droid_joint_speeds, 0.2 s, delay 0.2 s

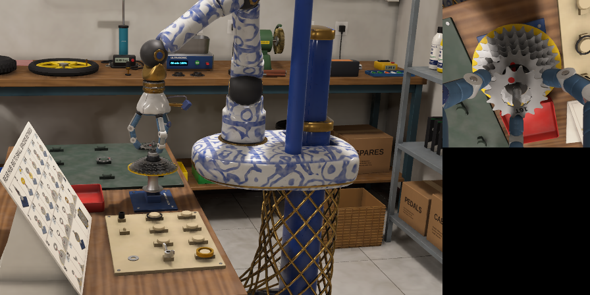R joints -80 22 -52 113 22 55 -28, 379 242 161, 0 1 -100, 70 72 0, 64, tips 0 -39 147, 35 20 146, -36 21 147. Torso joints 518. Base. Camera 602 2030 689, -22 -93 -28, -98 21 4

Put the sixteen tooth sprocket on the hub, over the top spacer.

[-0.01, 0.04, 0.02, 0.05, 0.01, -0.08, 0.02, 0.57, 0.000, 0.000, 0.000, 0.000, 0.000, 0.000, 0.000, 0.000, 0.000, 0.000, 0.000, 0.000, 0.00]
